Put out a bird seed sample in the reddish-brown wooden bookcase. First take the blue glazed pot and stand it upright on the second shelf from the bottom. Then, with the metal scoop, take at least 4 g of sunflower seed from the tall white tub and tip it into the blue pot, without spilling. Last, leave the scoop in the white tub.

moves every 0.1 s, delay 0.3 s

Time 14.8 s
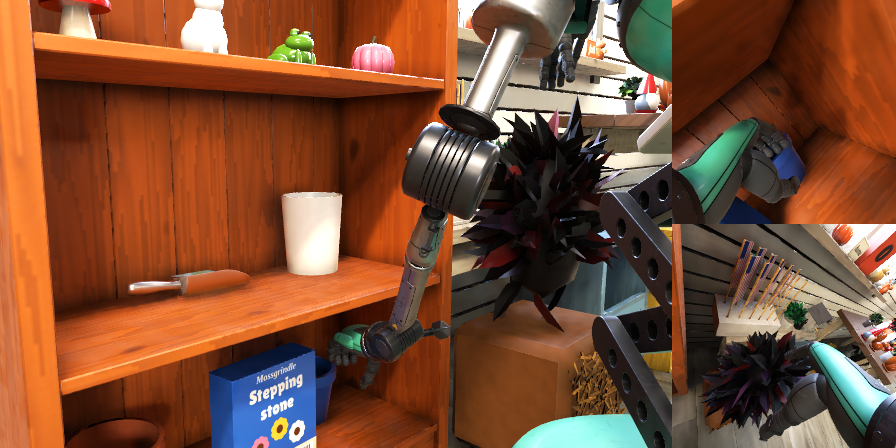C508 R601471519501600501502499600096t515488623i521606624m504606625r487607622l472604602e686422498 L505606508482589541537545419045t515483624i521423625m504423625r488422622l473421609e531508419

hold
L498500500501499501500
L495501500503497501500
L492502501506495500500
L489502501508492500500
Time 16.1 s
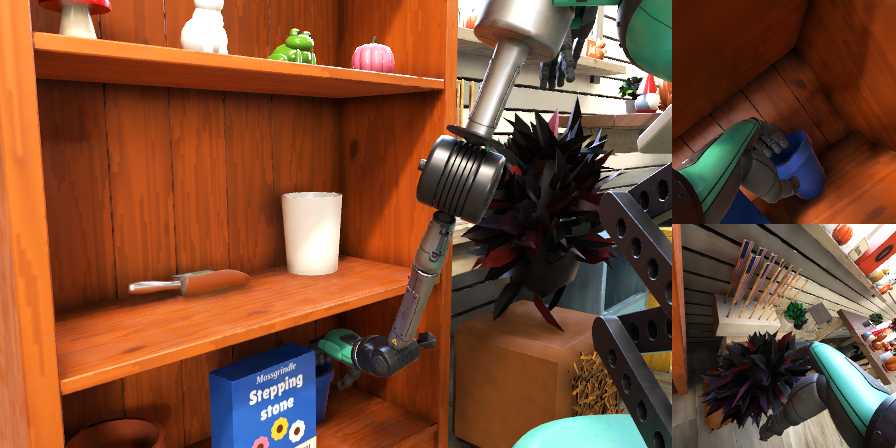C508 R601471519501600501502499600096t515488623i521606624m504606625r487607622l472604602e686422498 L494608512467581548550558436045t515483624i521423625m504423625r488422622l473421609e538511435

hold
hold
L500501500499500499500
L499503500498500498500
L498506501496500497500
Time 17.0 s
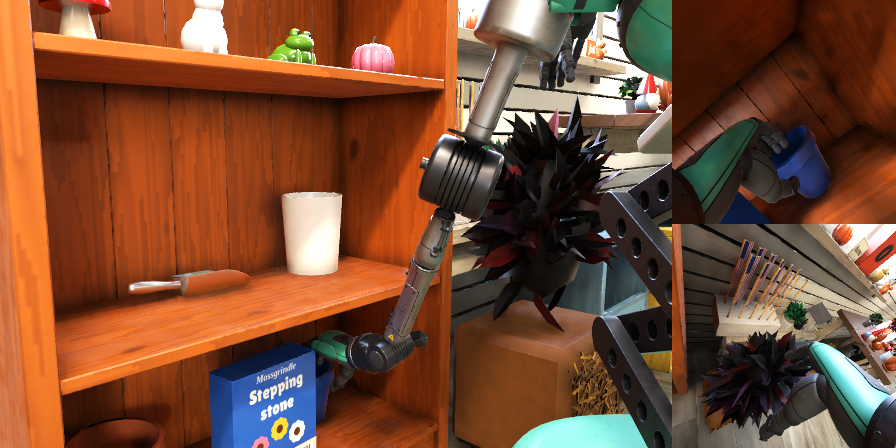C508 R601471519501600501502499600096t515488623i521606624m504606625r487607622l472604602e686422498 L491611513466584541553554435045t515483624i521423625m504423625r488422622l473421609e539511441

L498504501
L499502500498500499500
hold
hold
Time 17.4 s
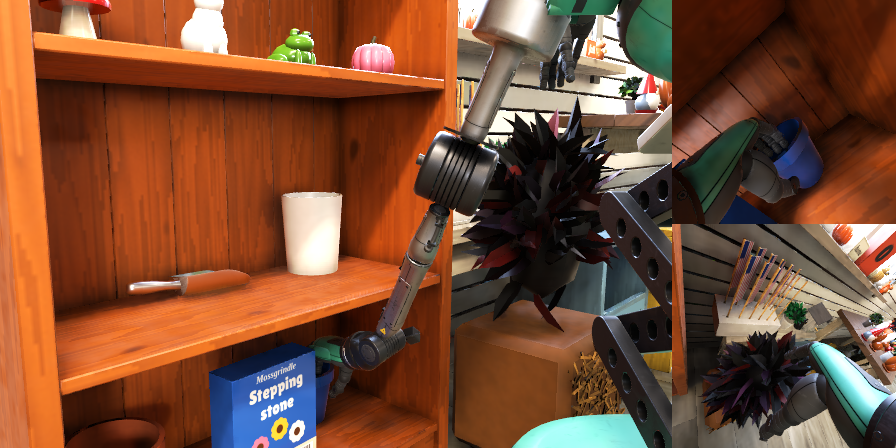C508 R601471519501600501502499600096t515488623i521606624m504606625r487607622l472604602e686422498 L490614514473590534557544430045t515483624i521423625m504423625r488422622l473421609e538510444

L500500500t500497500i500502500m500502500r500503500l500503500
Lt500495500i500504500m500505500r500505500l500505500
Li500504500r500505500
Lt500496500i500504500m500505500r500505500l500505500
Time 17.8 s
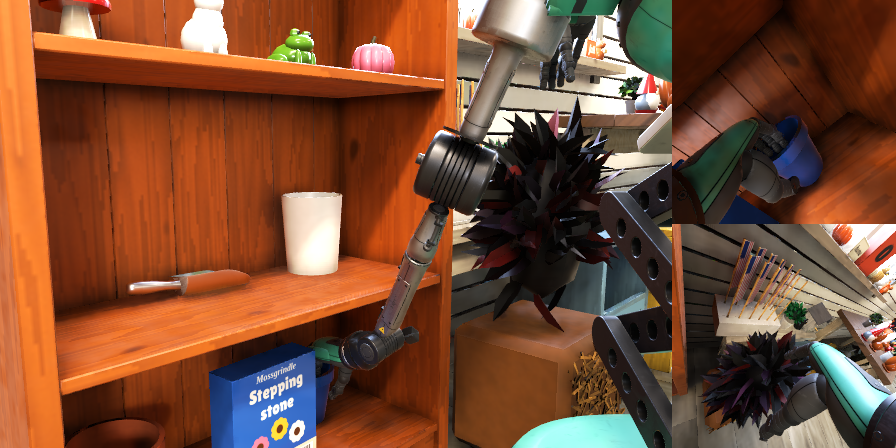C508 R601471519501600501502499600096t515488623i521606624m504606625r487607622l472604602e686422498 L490615514473591533557543429045t515483624i521423625m504423625r488422622l473421609e538510445

Lt500496500i500504500m500505500r500505500l500505500
Li500504500m500505500r500505500l500500499
Lt500496500i500504500m500505500r500505500l500499500
Lt500496500i500504500m500505500r500505500
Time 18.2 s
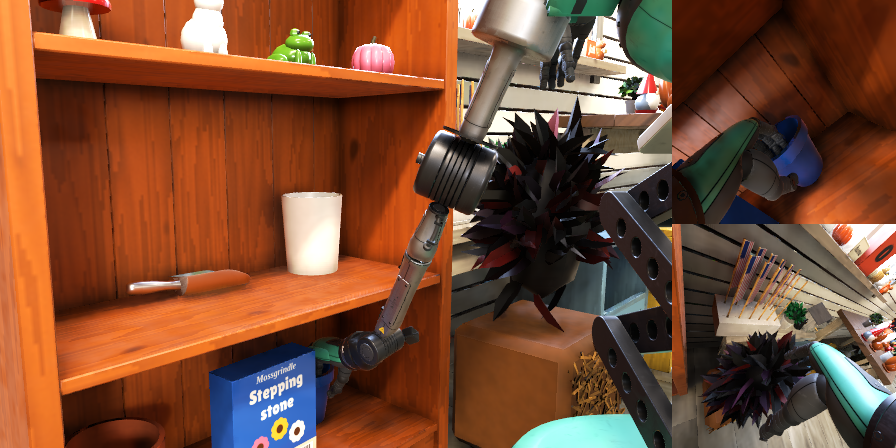C508 R601471519501600501502499600096t515488623i521606624m504606625r487607622l472604602e686422498 L490615514473590533557543429035t515478624i521428625m504429625r488429622l472426609e538510445

Lt500496500i500504500m500505500r500505500
Lt500496500i500504500m500505500r500505500
Lt500496500i500504500m500505500r500505500
Lt500496500i500504500m500505500r500500499
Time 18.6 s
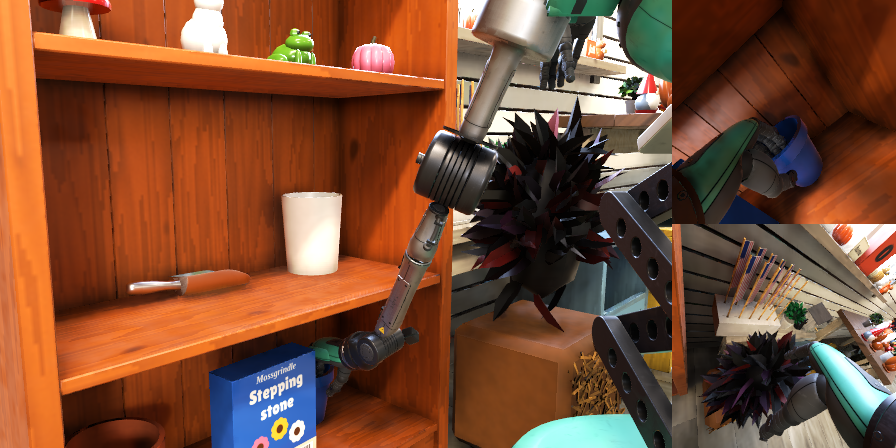C508 R601471519501600501502499600096t515488623i521606624m504606625r487607622l472604602e686422498 L490615514473591533557543429024t515474624i521433625m504436625r488435622l473426609e538510445

Lt500496500i500504500m500505500r500499499
Lt500496500i500504500m500505500
Lt500496500i500504500m500501500
Lt500496500i500505500
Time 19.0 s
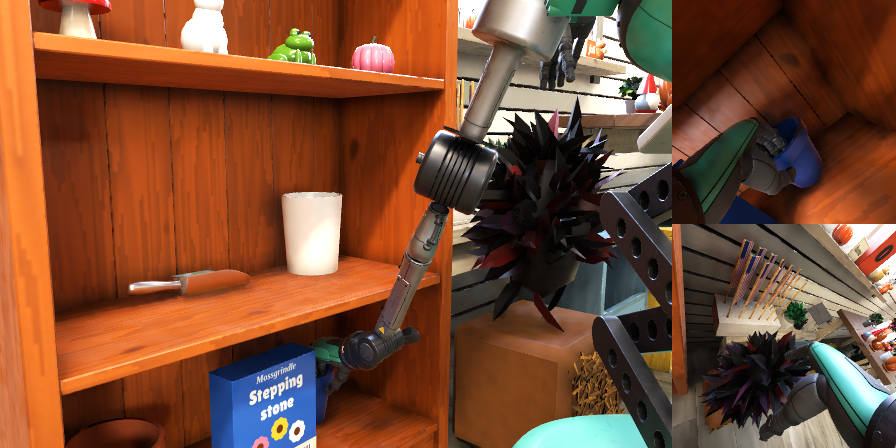C508 R601471519501600501502499600096t515488623i521606624m504606625r487607622l472604602e686422498 L490615514473590533557543429014t515469624i521438625m504442625r488437622l472426609e538510445

Lt500496500i500505500m500499499r500499500
Lt500496500i500499500
Lt500496500i500499499
Lt500496500
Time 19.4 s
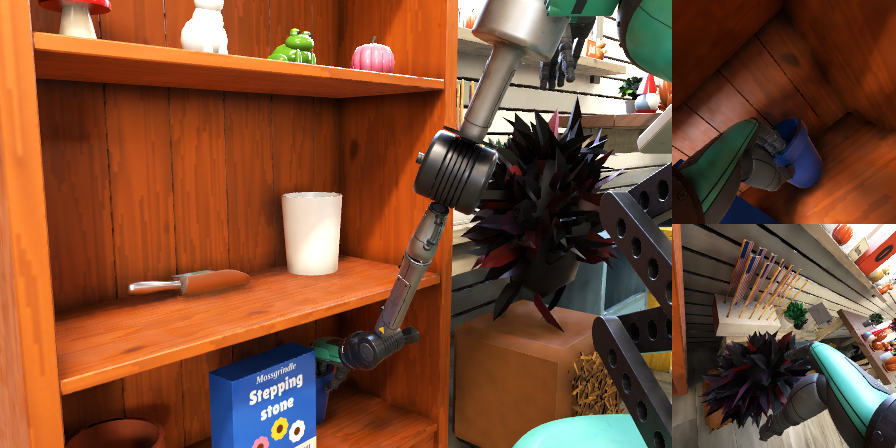C508 R601471519501600501502499600096t515488623i521606624m504606625r487607622l472604602e686422498 L490615514473590533557543429007t515464624i521442626m504443626r488437621l472426609e538510445

Lt499496500
Lt500495498i500503499m500501500
Lt502482492i499511497m500505498r500502500l500501500
Lt504470484i499518493m500508496r500503499l500502500
Lt504468481i499519491m500509495r500504499
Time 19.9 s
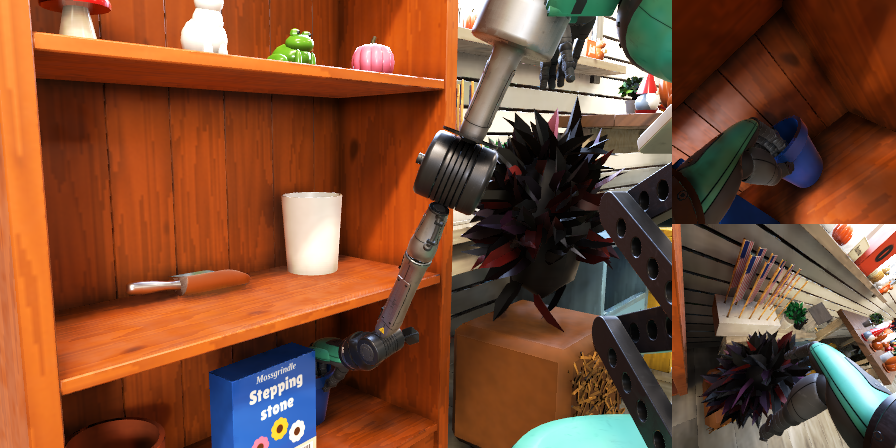C508 R601471519501600501502499600096t515488623i521606624m504606625r487607622l472604602e686422498 L490615514473591533557542429003t515459625i521441625m504442625r488436621l472426609e538510445

Lt504469482i499520491m501510495r500504499l500502500
Lt504470483l500502500
Ll500502500
Ll500502500
hold
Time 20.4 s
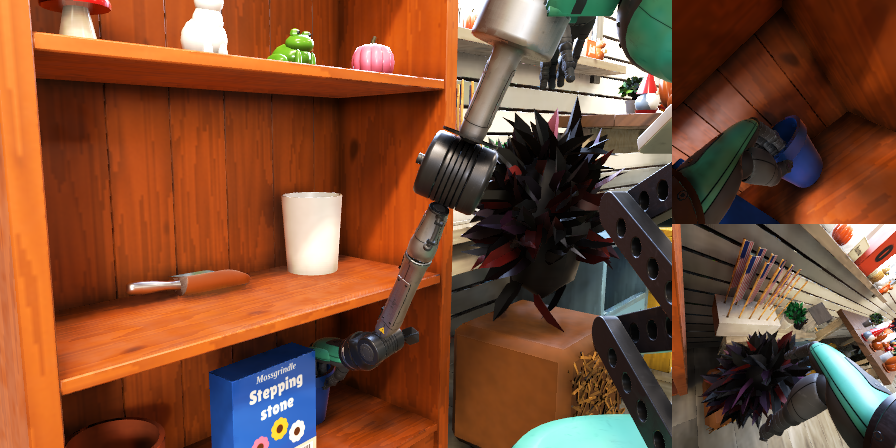C508 R601471519501600501502499600096t515488623i521606624m504606625r487607622l472604602e686422498 L490615514473591533557542429000t516456623i519442625m504444624r487438621l472427609e538510445

Ll500502500
hold
hold
Lt503471484i503521491l500502500
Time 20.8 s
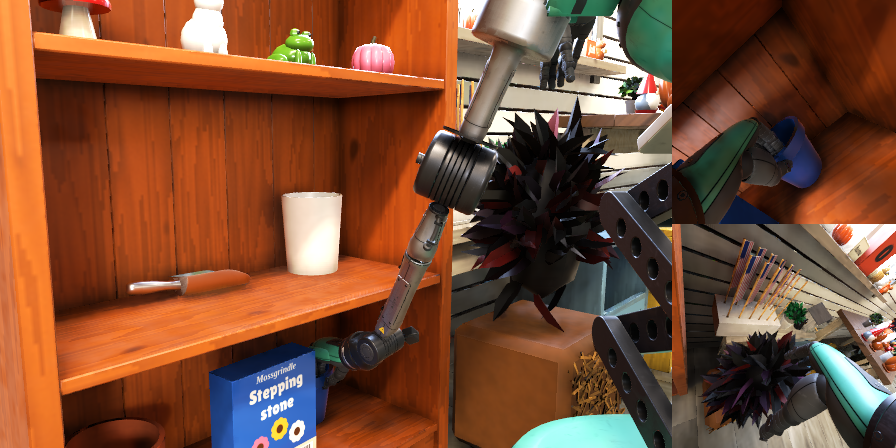C508 R601471519501600501502499600096t515488623i521606624m504606625r487607622l472604602e686422498 L490615514473591533556542429000t515456623i516442625m504444624r487439621l472430609e538510445

hold
hold
L500498500t500470483i496519491m500508496l499502500
L501498499
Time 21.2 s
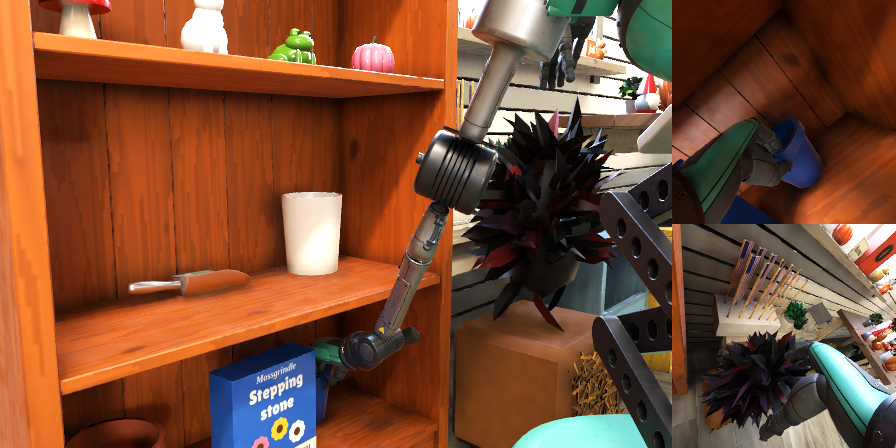C508 R601471519501600501502499600096t515488623i521606624m504606625r487607622l472604602e686422498 L490615514473591533557542429000t516456623i517442625m504444624r487440621l472431609e538510445

L502497498501501500500
L506494495501502500500
L510492489501504500500
L515490483501506500500t497470483m500506497r500503499l499503500
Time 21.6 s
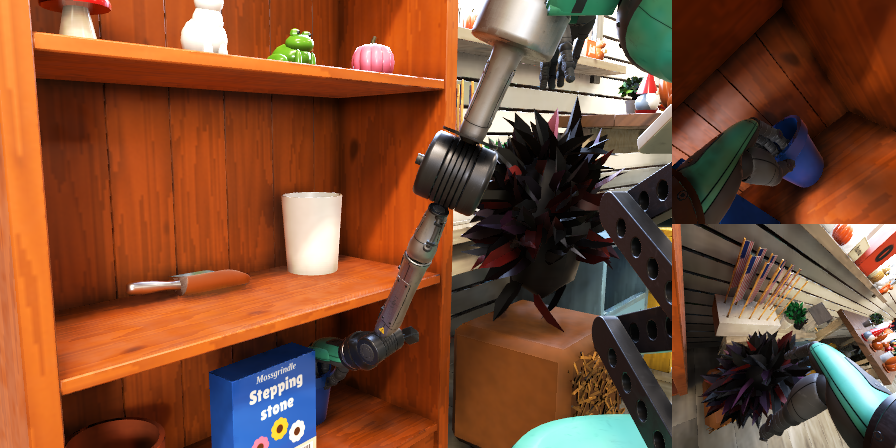C508 R601471519501600501502499600096t515488623i521606624m504606625r487607622l472604602e686422498 L490615513473591533557542429000t519457623i526442625m505445624r488439621l474431609e538510444

L519488477501509500500
L522488473501511500500e486492457
L522490471501512500500t496470483i493520491r501504499
L523491471501512500500
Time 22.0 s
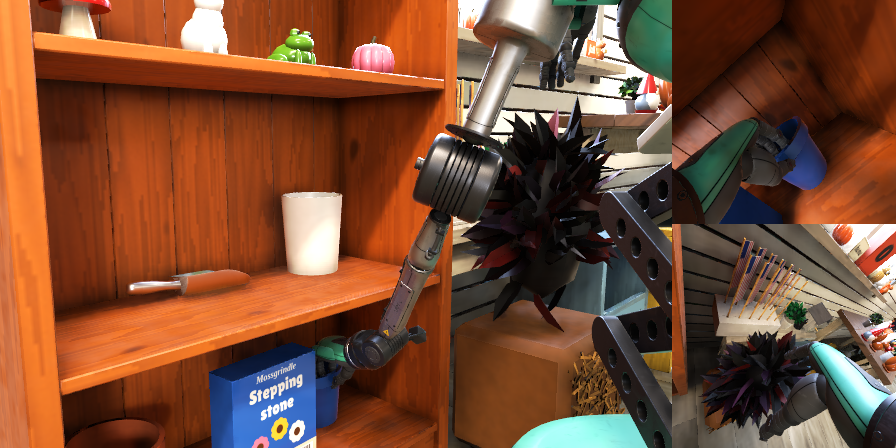C508 R601471519501600501502499600096t515488623i521606624m504606625r487607622l472604602e686422498 L494613509475591534553542426000t520457623i527442625m504445624r487439621l473431609e536511430

L523491471501512500500
L521491473501512500500t498472484i499523489m501508496l500503499
L519492475501511500500
L516494480501508500500
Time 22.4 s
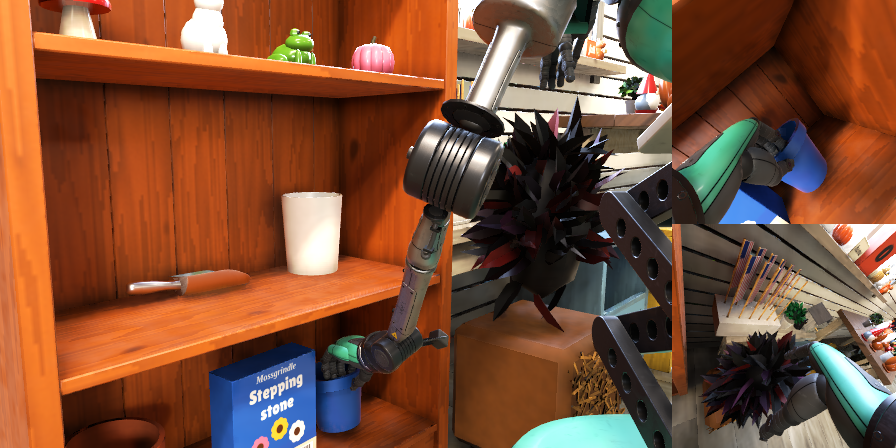C508 R601471519501600501502499600096t515488623i521606624m504606625r487607622l472604602e686422498 L504609498482591538539542418000t518456623i521441625m504445624r488440621l473433610e531506413

L511495486500506500500
L506497493
L502498497501501500500t497472485i499522490
hold
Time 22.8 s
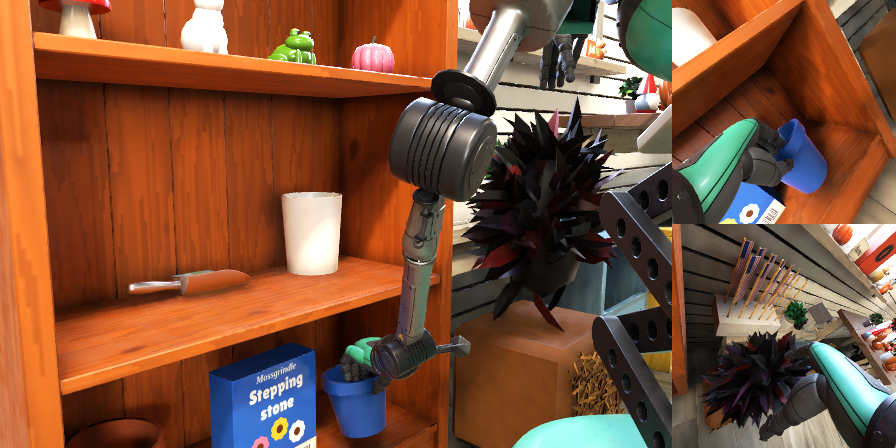C508 R601471519501600501502499600096t515488623i521606624m504606625r487607622l472604602e686422498 L513606488488591541526542413000t517456623i521441625m505445624r488441621l473434609e526501405

hold
hold
hold
L500495494501498501500
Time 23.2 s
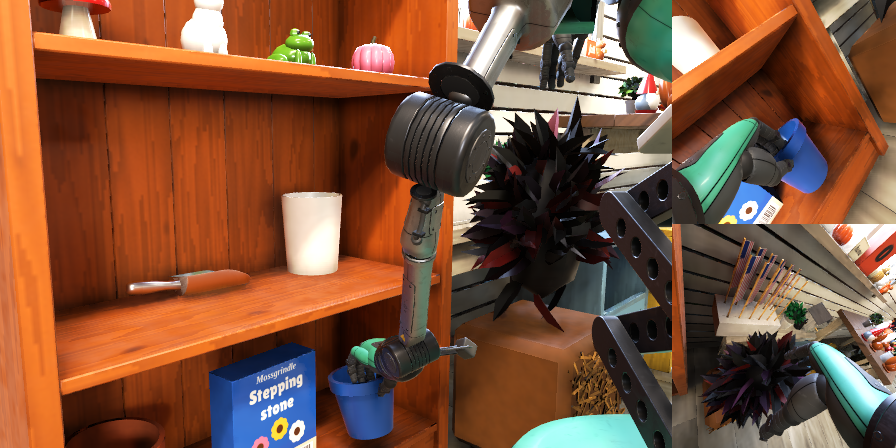C508 R601471519501600501502499600096t515488623i521606624m504606625r487607622l472604602e686422498 L515605486489591541524542413000t517457623i523441625m505445624r488440621l473434609e525500403

L502490487501495501500
L505483476501491500500
L506477467501488500500t496472485r500504499l501501500e515486461
L506473459501485501500e521481456
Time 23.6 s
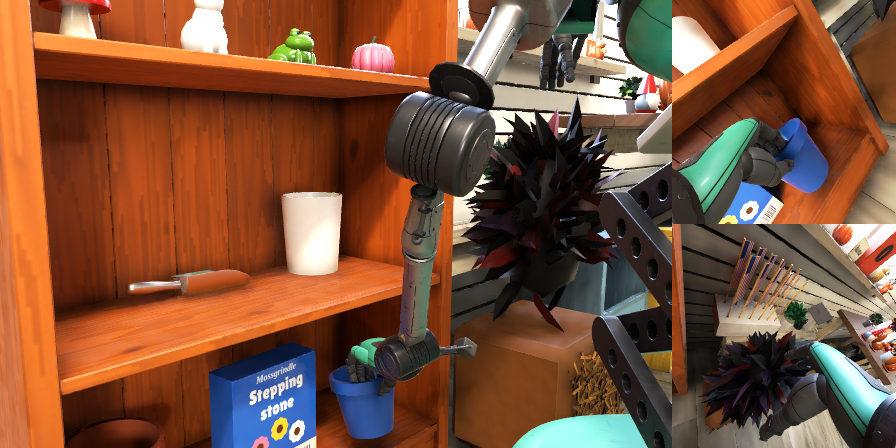C508 R601471519501600501502499600096t515488623i521606624m504606625r487607622l472604602e686422498 L514605485488590541525543413000t517457623i523442625m505445625r488440621l473434609e526499402

L507470456501483501500e527479456
L507469454501482501500e530476459
L506469455501482501500e530474464
L501467459501482501500e526472469
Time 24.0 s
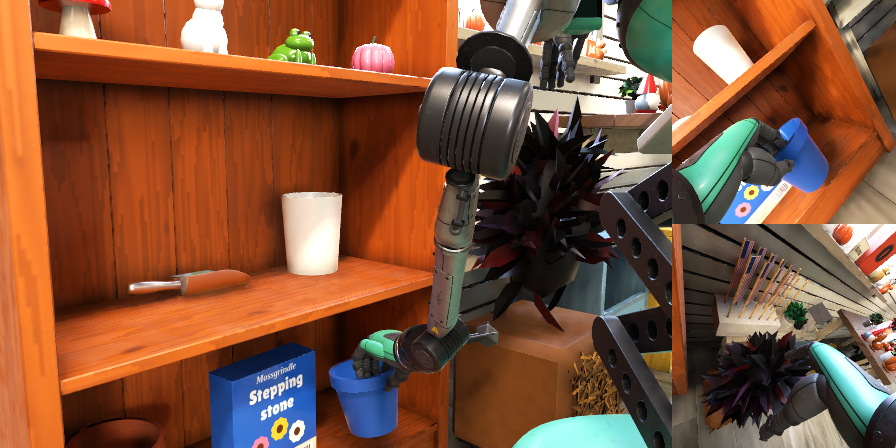C508 R601471519501600500502500600096t515488623i521606624m504606625r487607622l472604602e686422498 L517596472481590539539543418000t517457623i523442625m505445625r488440621l474434609e532493386

L495464463501483501500e512470476
L488461469502484502500e502468481
L482459474502484502500e496467485
Re500498499 L477457476502484502500t495472485i497522489r500505498l501500500e498467487
